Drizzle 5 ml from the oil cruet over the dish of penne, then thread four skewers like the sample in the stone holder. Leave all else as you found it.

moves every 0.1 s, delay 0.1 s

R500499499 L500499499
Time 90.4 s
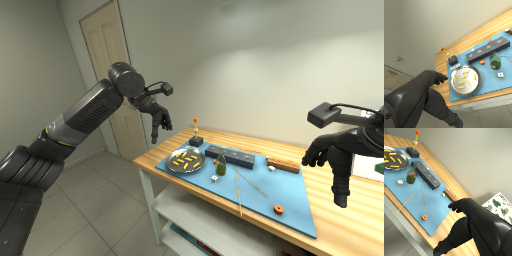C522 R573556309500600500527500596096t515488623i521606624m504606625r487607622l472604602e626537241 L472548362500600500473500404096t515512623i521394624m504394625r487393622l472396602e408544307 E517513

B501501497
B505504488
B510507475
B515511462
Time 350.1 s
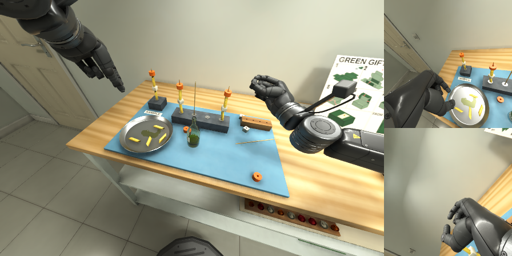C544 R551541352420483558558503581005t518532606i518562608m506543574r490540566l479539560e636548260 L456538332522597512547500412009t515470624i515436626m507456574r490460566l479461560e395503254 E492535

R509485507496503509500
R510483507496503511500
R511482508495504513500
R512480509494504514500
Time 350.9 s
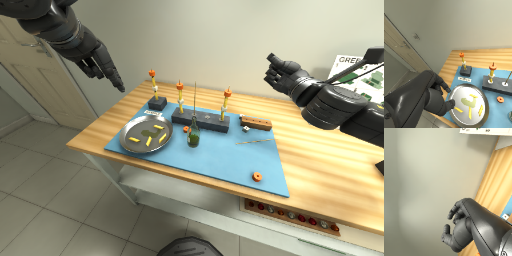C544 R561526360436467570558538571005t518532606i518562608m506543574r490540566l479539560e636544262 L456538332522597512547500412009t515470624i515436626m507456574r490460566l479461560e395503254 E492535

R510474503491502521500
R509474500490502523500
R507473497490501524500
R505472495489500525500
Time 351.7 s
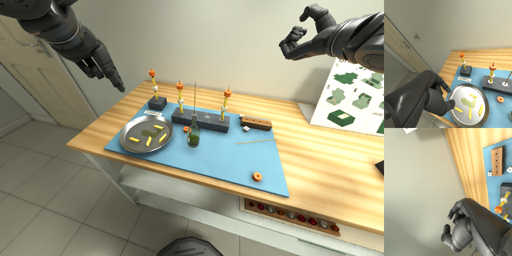C544 R571506359474456586508588548005t518532606i518562608m506543574r490540566l479539560e634537264 L456538332522597512547500412009t515470624i515436626m507456574r490460566l479461560e395503254 E492535

R515500495489511540500
R514502493489512540500
R511505493489513540500
R509509493489513539500
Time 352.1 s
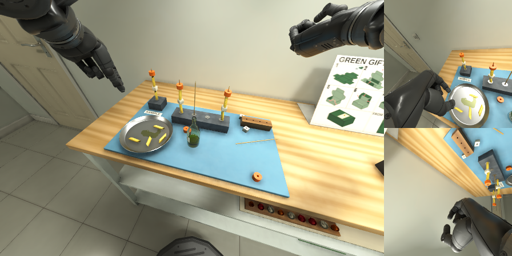C544 R578507358512467594463586535005t518532606i518562608m506543574r490540566l479539560e633536265 L456538332522597512547500412009t515470624i515436626m507456574r490460566l479461560e395503254 E492535

R507513493489514539500
R506515494489515538500
R506516494489516538500
R505518493488517537500
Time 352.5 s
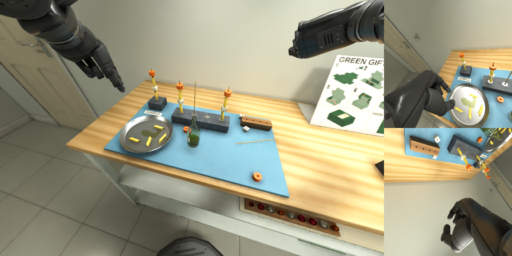C544 R583514356541498591428560534005t518532606i518562608m506543574r490540566l479539560e632535266 L456538332522597512547500412009t515470624i515436626m507456574r490460566l479461560e395503254 E492535

R504518492488518537500
R502517492489519536500
R501516491490520535500e499505505
R499515490490520534500
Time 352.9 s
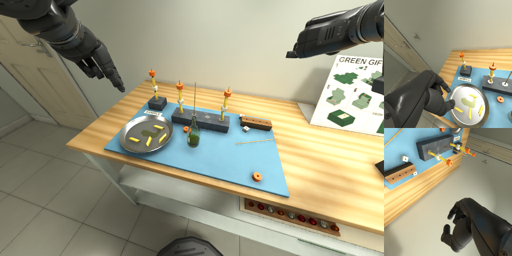C544 R585524352554539575416525548005t518532606i518562608m506543574r490540566l479539560e632536267 L456538332522597512547500412009t515470624i515436626m507456574r490460566l479461560e395503254 E492535

R498514490489520533500
R497512491490520532500
R496510491490521530500
R496509491491521528500
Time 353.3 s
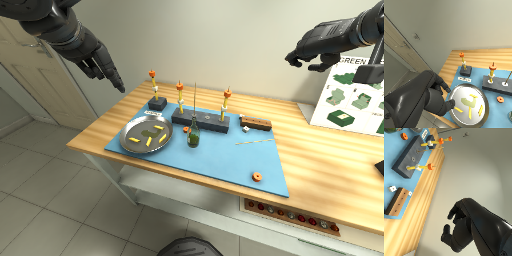C544 R584531348545573551428496569005t518532606i518562608m506543574r490540566l479539560e632538269 L456539332522597512547500412009t515470624i515436626m507456574r490460566l479461560e395503254 E492535

R495507492491520527500
R496506492492520525500
R496505493492519524500
R495504494492519522500e499504504
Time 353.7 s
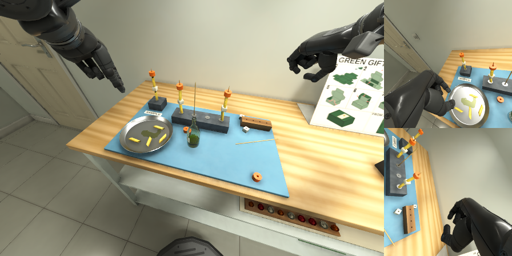C544 R582536344526592530455484588005t518532606i518562608m506543574r490540566l479539560e631538269 L456539332522597512547500412009t515470624i515436626m507456574r490460566l479461560e395503254 E492535

R495504494492518520500
R496503495493517518500
R496501495494517517500
R497500495494515515500
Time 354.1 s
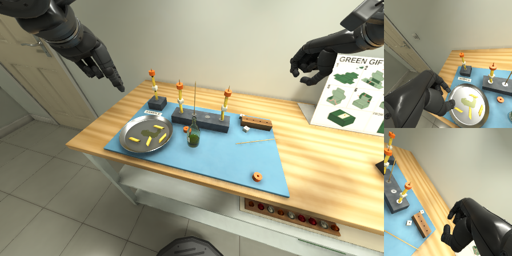C544 R580538342503599515484486598005t518532606i518562608m506543574r490540566l479539560e631539270 L456538332522597512547500412009t515470624i515436626m507456574r490460566l479461560e395503254 E492535

R497500496494514514500
R497501497495513513500
R497500498496511511500
R498499498496510509500
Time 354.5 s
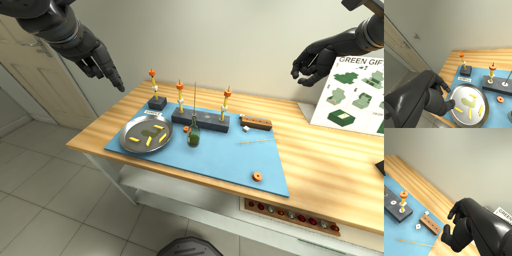C544 R578538341486599508506493600005t518532606i518562608m506543574r490540566l479539560e631539270 L456538332522597512547500412009t515470624i515436626m507456574r490460566l479461560e395503254 E492535

R498499497497508507500
R498500497497507506500
R499500498498505504500e499502503
R499499499499503503500
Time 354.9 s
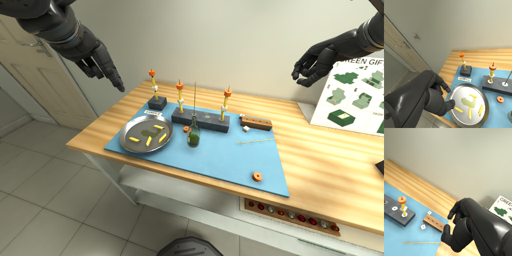C544 R577539340476597505518499598005t518532606i518562608m506543574r490540566l479539560e631539270 L456538332522597512547500412009t515470624i515436626m507456574r490460566l479461560e395503254 E492535

R499498499499502501500
hold
R499498498500500500500
hold
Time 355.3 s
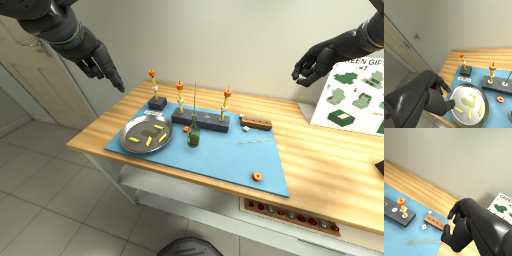C544 R577539340475597505521501598005t518532606i518562608m506543574r490540566l479539560e631540271 L456538332522597512547500412009t515470624i515436626m507456574r490460566l479461560e395503254 E492535

hold
R499501499
R498510498500498500500
R498521497500495500500
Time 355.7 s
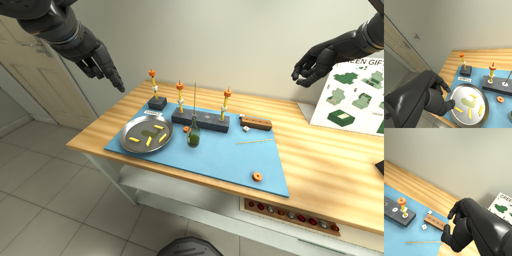C544 R577539340474597505520500598005t518532606i518562608m506543574r490540566l479539560e631540271 L456538332522597512547500412009t515470624i515436626m507456574r490460566l479461560e395503254 E492535

R498532497501493501500
R497541496501491501500
R497548495500489501500
R496551495500489501500
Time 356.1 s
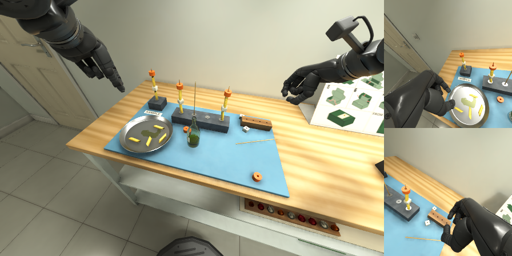C544 R576554339473596503509500600005t518532606i518562608m506543574r490540566l479539560e634546265 L456538332522597512547500412009t515470624i515436626m507456574r490460566l479461560e395503254 E492535

R496552495500489501500
R496550495501489501500
R497546495501490501500
R497543495500491501500
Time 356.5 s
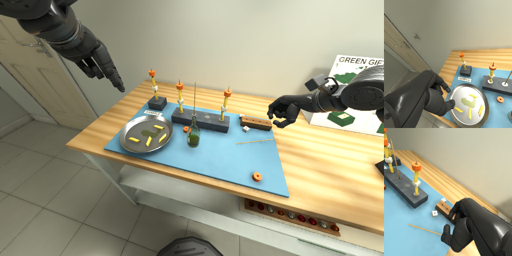C544 R575576337472596498493500600005t518532606i518562608m506543574r490540566l479539560e638551255 L456538332522597512547500412009t515470624i515436626m507456574r490460566l479461560e395503254 E492535

R497534496500492501500
R498524497500494501500
R499513498
R499503499
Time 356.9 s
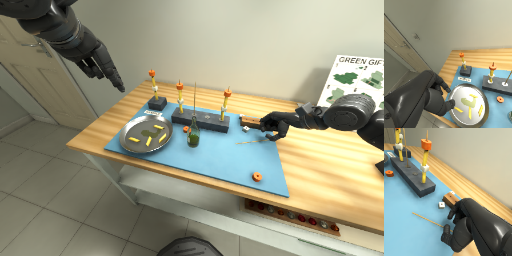C544 R574590336471596495483500599005t518532606i518562608m506543574r490540566l479539560e639552251 L456538332522597512547500412009t515470624i515436626m507456574r490460566l479461560e395503254 E492535

hold
hold
hold
hold
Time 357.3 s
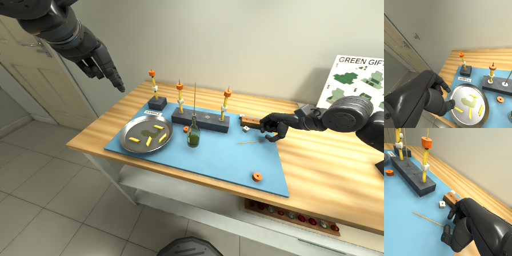C544 R574590336471596495483500599005t518532606i518562608m506543574r490540566l479539560e639552251 L456538332522597512547500412009t515470624i515436626m507456574r490460566l479461560e395503254 E492535

R499498500
hold
hold
hold
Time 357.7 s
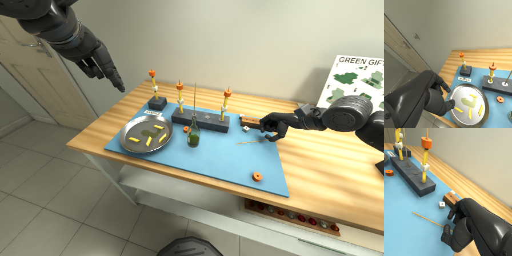C544 R574590336471596495483500599005t518532606i518562608m506543574r490540566l479539560e639552251 L456538332522597512547500412009t515470624i515436626m507456574r490460566l479461560e395503254 E492535

R497506498
R495514498500500499500
R494517498
R494515499
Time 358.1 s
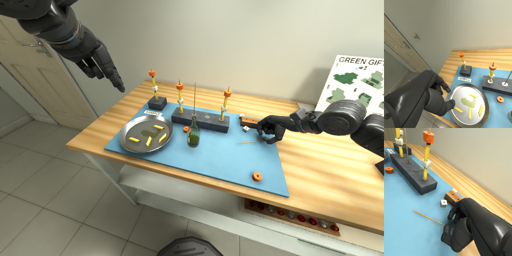C544 R573594336472596495483500599005t518532606i518562608m506543574r490540566l479539560e639553252 L456538332522597512547500412009t515470624i515436626m507456574r490460566l479461560e395503254 E492535

R495512498
R496509498
R497505498
R498501499
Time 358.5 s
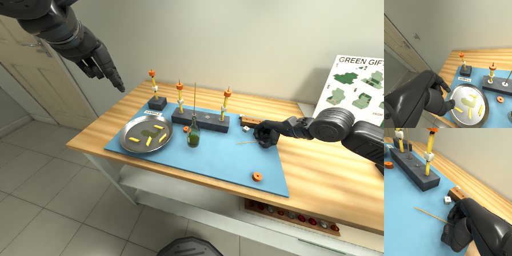C544 R571599336472596495483500599005t518532606i518562608m506543574r490540566l479539560e639553252 L456538332522597512547500412009t515470624i515436626m507456574r490460566l479461560e395503254 E492535

Rt500501500
Ri500499500
Rt500501501
Ri500498500
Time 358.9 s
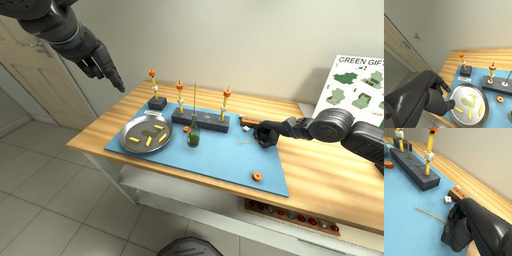C544 R571599336472596495483500599005t517532606i518562608m506543574r490540566l479539560e639553253 L456538332522597512547500412009t515470624i515436626m507456574r490460566l479461560e395503254 E492535

Rt500505500i501495500
Rt500504500
Ri500495500
Ri500495500
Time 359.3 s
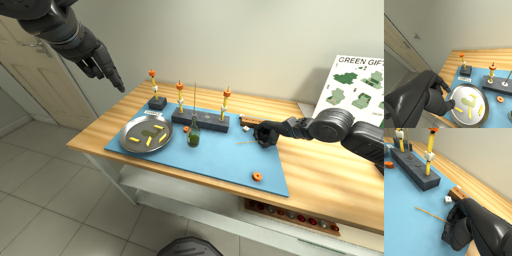C544 R571599336472596495483500599000t517535606i519557608m506543574r490540566l479539560e639553253 L456538332522597512547500412009t515470624i515436626m507456574r490460566l479461560e395503254 E492535

Rt500502500i500495500
Rt500502500i501495500
Rt500503500
Rt500503500
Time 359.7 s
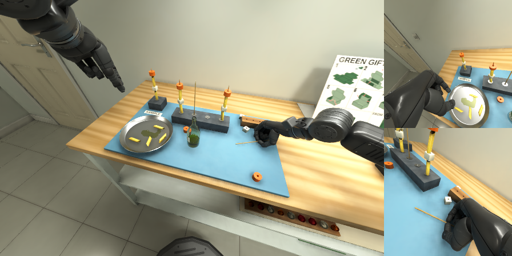C544 R571599336472596495483500599000t518537606i519552608m506543574r490540566l479539560e639553252 L456538332522597512547500412009t515470624i515436626m507456574r490460566l479461560e395503254 E492535

Rt500504500
Rt500500499i500498499
Rt500502498i500496497m500500498r500500498l500500498
Rm500500497r500500497
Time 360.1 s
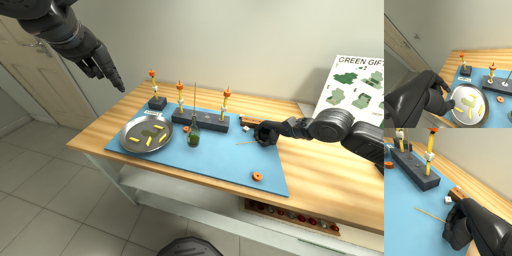C544 R571599336472596495483500599000t518538606i519552608m506543574r490540566l479539560e639553253 L456538332522597512547500412009t515470624i515436626m507456574r490460566l479461560e395503254 E492535

R500496499t501503499i501496498m500500497l501500497
R500491499m500500497r500500497
R499483499t500502500i500497499m500500497r500500497l500500498
R499480499t500502499m500500497l500500498
